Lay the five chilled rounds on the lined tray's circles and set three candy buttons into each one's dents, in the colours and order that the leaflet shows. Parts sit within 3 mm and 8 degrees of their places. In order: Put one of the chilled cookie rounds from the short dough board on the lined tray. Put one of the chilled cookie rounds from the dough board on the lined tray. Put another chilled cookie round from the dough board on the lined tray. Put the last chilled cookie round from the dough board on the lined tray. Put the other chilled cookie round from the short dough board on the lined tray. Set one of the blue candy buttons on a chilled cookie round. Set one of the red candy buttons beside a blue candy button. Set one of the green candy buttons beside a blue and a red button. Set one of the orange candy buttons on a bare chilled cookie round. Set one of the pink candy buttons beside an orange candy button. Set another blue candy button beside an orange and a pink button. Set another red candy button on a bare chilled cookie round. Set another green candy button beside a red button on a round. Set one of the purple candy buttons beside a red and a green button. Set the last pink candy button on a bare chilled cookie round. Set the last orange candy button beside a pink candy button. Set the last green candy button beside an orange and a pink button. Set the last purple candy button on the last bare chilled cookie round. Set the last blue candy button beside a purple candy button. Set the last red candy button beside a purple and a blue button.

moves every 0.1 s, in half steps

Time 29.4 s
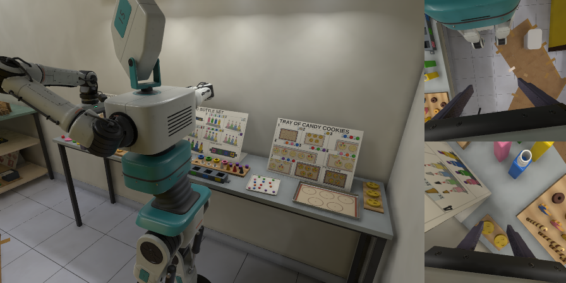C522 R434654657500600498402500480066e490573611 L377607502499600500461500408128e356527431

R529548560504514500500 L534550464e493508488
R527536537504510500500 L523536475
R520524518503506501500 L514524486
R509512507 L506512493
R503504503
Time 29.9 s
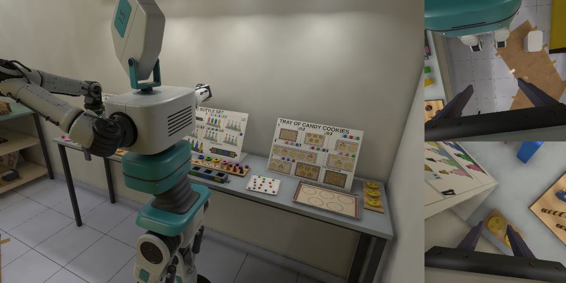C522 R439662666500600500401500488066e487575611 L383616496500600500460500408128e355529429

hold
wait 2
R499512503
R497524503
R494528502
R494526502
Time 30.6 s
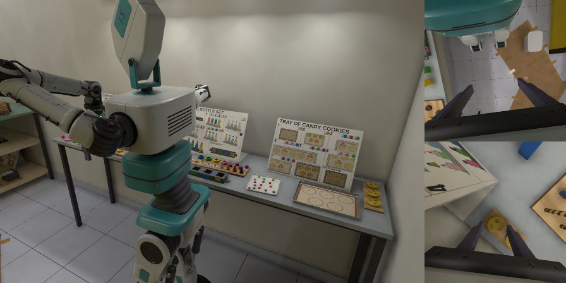C522 R439666666500600500401500488066e485576612 L383616496500600500460500408128e355529429

R498524501
R500520500
R500514500
R500508500
hold
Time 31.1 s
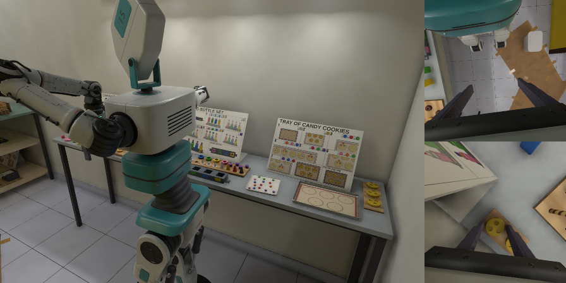C522 R438671667500600500401500488066e483577612 L383616496500600500460500408128e355529429

hold
R500500500500500500485
hold
hold
hold
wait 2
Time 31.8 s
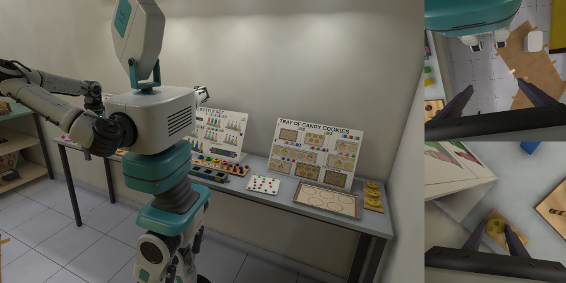C522 R438671667500600500401500488054e483577612 L383616496500600500460500408128e355529429

R500486500500500500497
R500472500500500500497
R491458493500502500497
R478448481500500500497
R468444465500500500497
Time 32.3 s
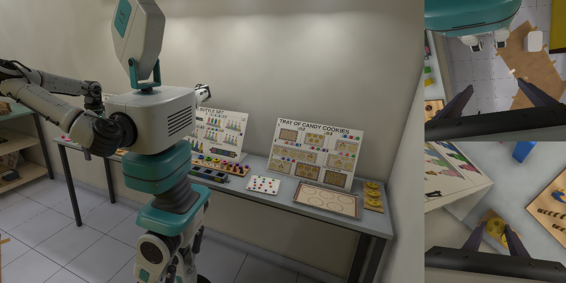C522 R435661664500600500401500488054e485575612 L383616496500600500460500408128e355529429

R465444447500500500497
R478444429499500498497
R497444418497500499497
R517452415498500501497
R532462415
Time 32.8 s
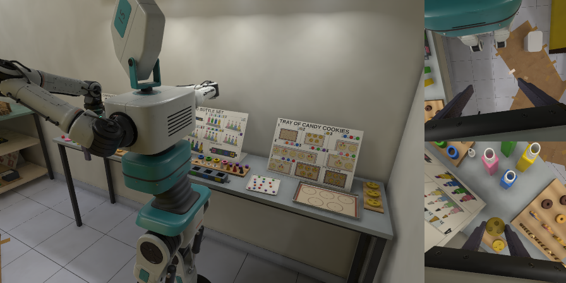C522 R434647643500600501401500488054e497570608 L383616496500600500460500408128e355529429

R545466421e570488470
R553468425
R558468427
R560468433
R556476443
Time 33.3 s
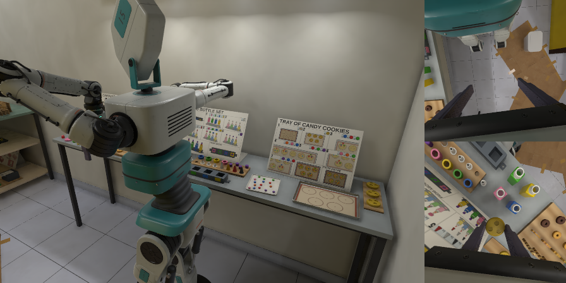C522 R448638624499600501401499489054e516566597 L383616496500600500460500408128e355529429

R548484452
R533482468
R519478482e519502482
R508486493e508504493
Re500502500
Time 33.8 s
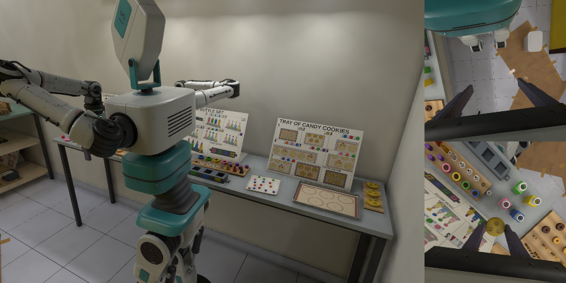C522 R454634618500600500401500488054e524565590 L383616496500600500460500408128e355529429

R500500500
hold
B499500499
B494500493
B484500482
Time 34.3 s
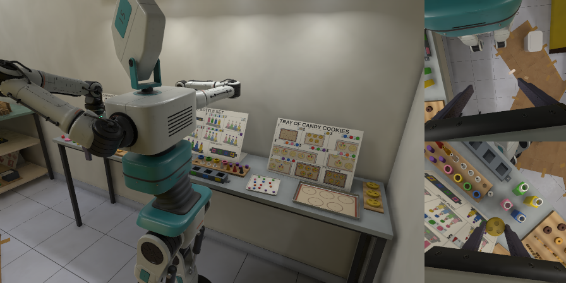C522 R456634617500600500401500489054e526565589 L384616496500600500460500408128e355529430

B472501469
R506498500 L504498500 B461502457
R506498498 B451502446
B444503438
R504500499 B439504432
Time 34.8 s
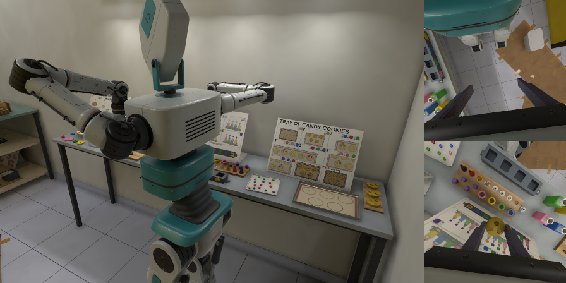C522 R507634602500600500400500509054e564565564 L412616498500600500442500418128e369529437

L502500499 B437504429
B436504428
B437504429
B440504433
L499500498 B446503440
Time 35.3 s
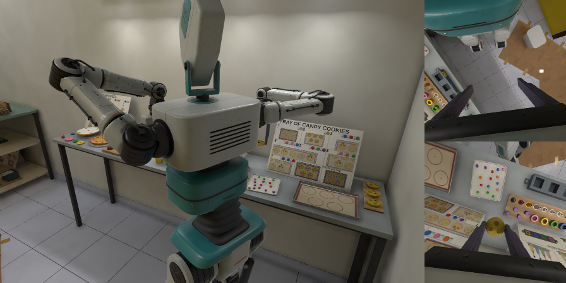C522 R569634566499600500406499535054e614565514 L449616491500600500423500436128e391529444

B454503448
B463502458
R497500503 B474501470
R497500503 B485500483
R495500504 B495500491
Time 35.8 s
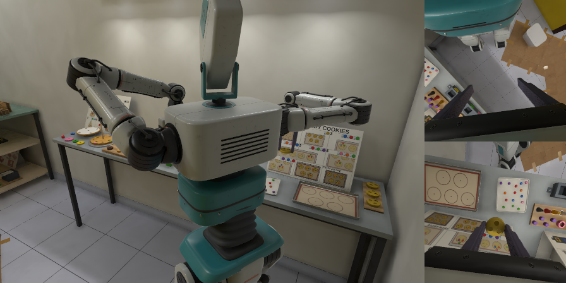C522 R592634545499600500411499546054e633565483 L465616485500600500416500446128e404529445

L496502501 B500500485
B501500469
R504500499 B500500452
L504498500 B500500441
B500500438
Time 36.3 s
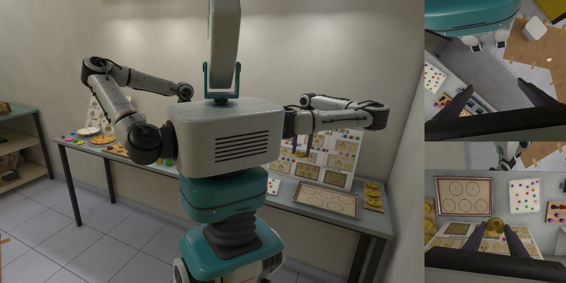C522 R610634531500600500420500560054e640565466 L474616492500600500408500460128e407529460

R500500500 B500500441
B500499450
B500499465
R498500501 B500500484
R495500504499500498497 L496500500
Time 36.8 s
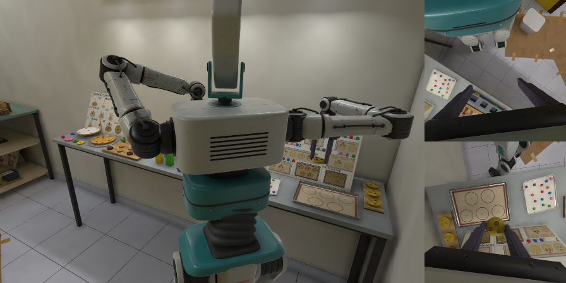C522 R623634518500600500428499570054e645565445 L483616497500600500404500473128e414529477

R496498501499500498497
R500500500
hold
hold
hold
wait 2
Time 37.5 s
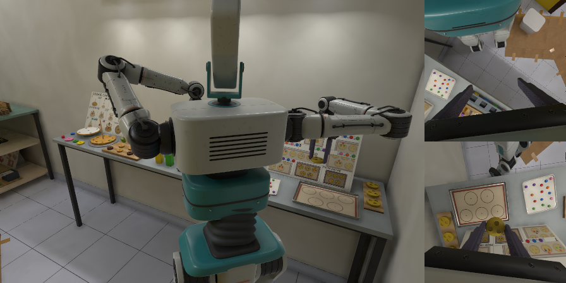C522 R622634518500600500428500570054e644565447 L483616497500600500404500473128e413529476

R497538499500510500500
R495572498500520500500
R495570498500528500500
R494552496500532500500
R490546495500532500500
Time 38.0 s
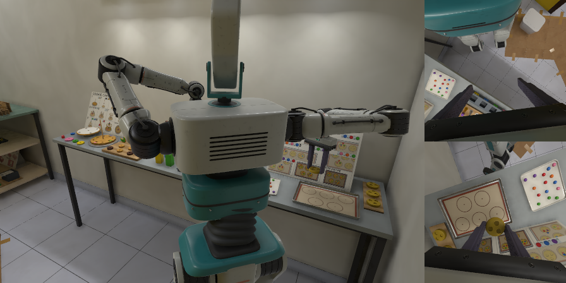C522 R621646518500600500441501581054e645564449 L483616497500600500404500473128e413529476

R487544494502532499500
R489542493502532499500e501506504
R489538493501534502500e501508504
R490534497501534502500
R492534496500530500500
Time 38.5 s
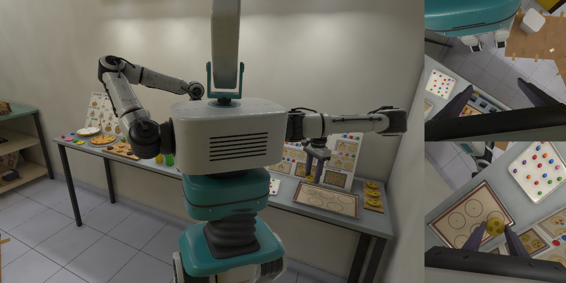C522 R618659516500600500472500596054e645565451 L483616497500600500404500473128e413529476

R495536498500522500500
R497532499500514500500
R497520499
hold
hold
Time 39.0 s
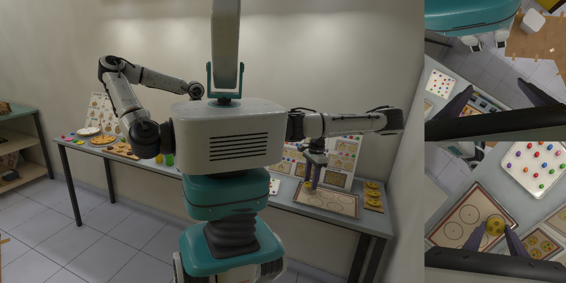C522 R617666516500600500483500599054e645565455 L483616497500600500404500473128e413529476

hold
hold
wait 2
R503514501500502500500
R503530503
R501530504
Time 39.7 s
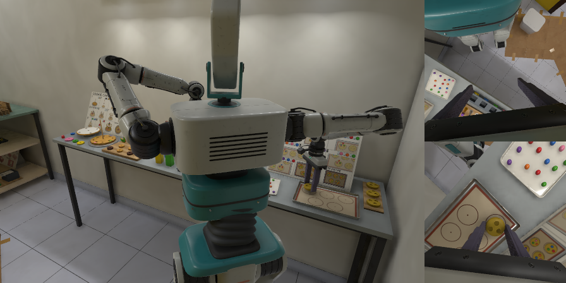C522 R618670516500600500484500599054e645566456 L483616497500600500404500473128e413529476

R498520501
R500512500
R500508500500500500512
R500504500
hold
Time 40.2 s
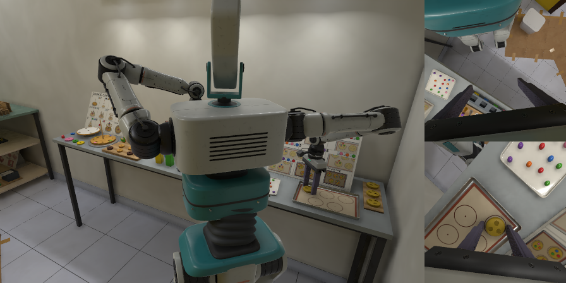C522 R618672516500600500484500599064e645566458 L483616497500600500404500473128e413529476

hold
R500500500
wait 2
R500486500
R502472499
R514462493501502497500
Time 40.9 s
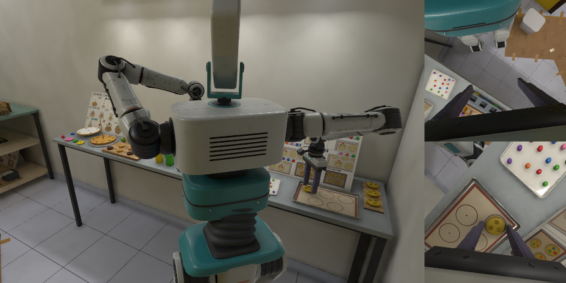C522 R618669516500600500484500599066e645566457 L483616497500600500404500473128e413529476

R531458486e499494451
R553464476501502497500
R571472467500502496500
R587482463499502496500
R595488462499502496500e489490448
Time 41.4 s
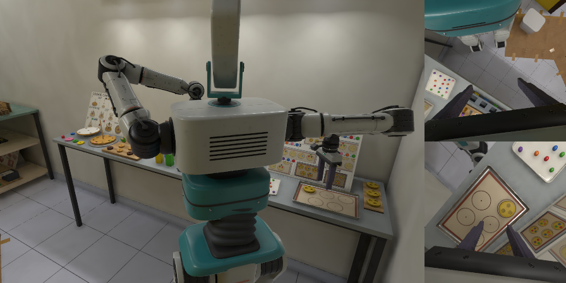C522 R633661509503600501486500599066e643562442 L483616497500600500404500473128e413529476

R600494465500504496500e489492453
R601498469500504496500e491496471
R604500476500502494500e496502482
R605502484500502494500
R606502492500502494500
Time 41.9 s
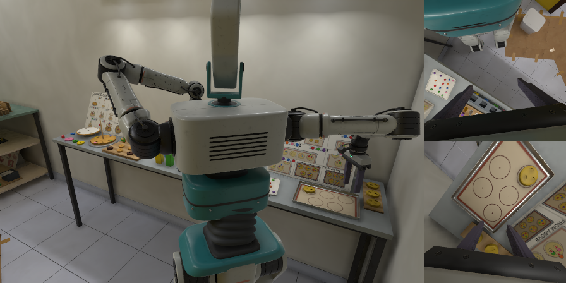C522 R662660502507600501489500599066e642562434 L483616497500600500404500473128e413529476

R606500503500502496500
R603498517500504496500
R598500534500504494500
R589502554502502493500
R575504570502502493500
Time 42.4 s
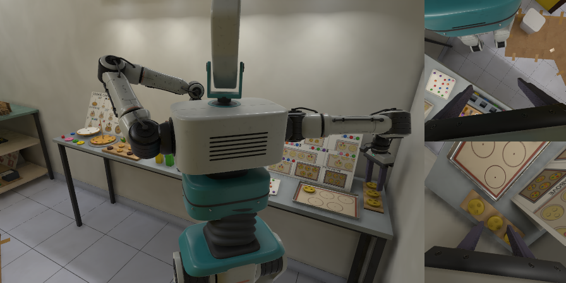C522 R689660508510599501491500600066e645566448 L483616497500600500404500473128e413529476

R556506575502502493500
R537510570500502494500
R521510550500502494500
R511508530
R505506513
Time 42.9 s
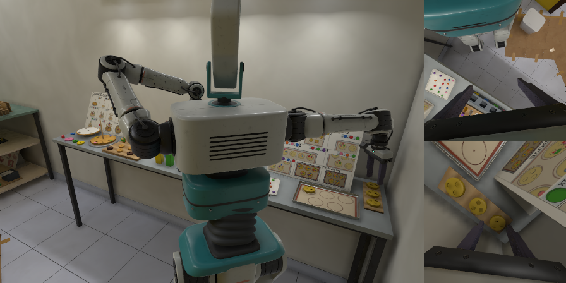C522 R698662523514599501493500600066e644570467 L483616497500600500404500473128e413529476

hold
R500500500
hold
hold
hold
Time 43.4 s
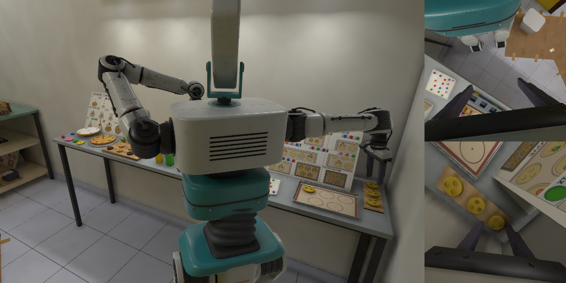C522 R698662524515599501493500600066e644570468 L483616497500600500404500473128e413529476

R501512502
R501522504
R502526506
R501524504
R503522501
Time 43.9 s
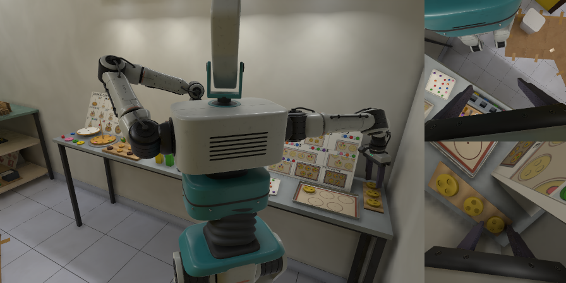C522 R699668524515599501493500600066e644571472 L483616497500600500404500473128e413529476

R502518499
R500512500
R498508501
R500504500
hold
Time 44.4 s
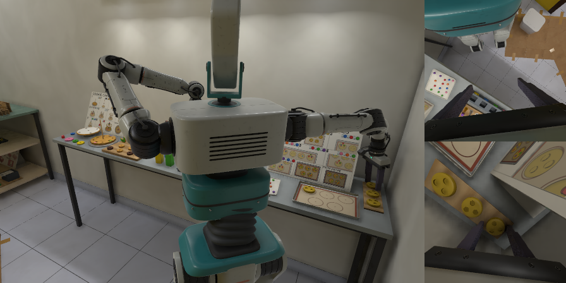C522 R699671524515599501493500600066e643572474 L483616497500600500404500473128e413529476

hold
R498500501500500500485
hold
R500500500
hold
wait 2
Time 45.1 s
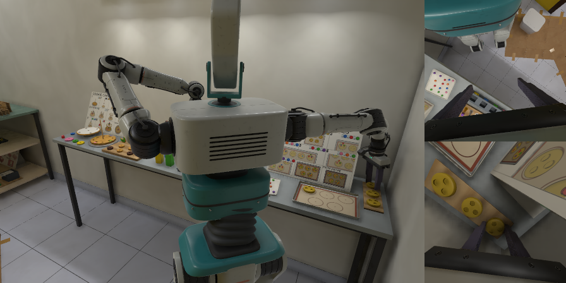C522 R699671524515599501493500600054e643572473 L483616497500600500404500473128e413529476

R500488500
R499474498500502500500
R493466486500504500500
R484464470500508500500e511490438
R475468450500512500500e508488418
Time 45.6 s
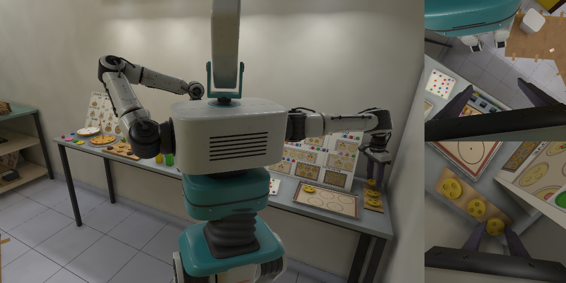C522 R697664521515599501496500600054e645570465 L483616497500600500404500473128e413529476

R463476435501512502500
R449484425501512502500
R436490421498514501500
R426496427498514501500
R417500439499512503500e483480427
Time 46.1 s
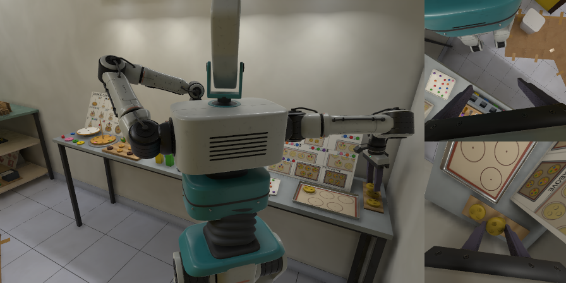C522 R685660504516599499507500600054e643563440 L483616497500600500404500473128e413529476

R409502457499512503500
R401502475499514503500
R397502494499514503500
R397502511499514503500
R400506524499512503500e508506521
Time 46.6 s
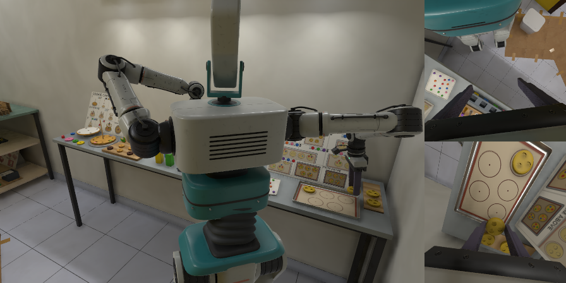C522 R656660497515599497521500598054e641559433 L483616497500600500404500473128e413529476

R406510535501512502500
R418516539501514502500
R435520537501512502500
R457522527500508500500
R476518515500506500500
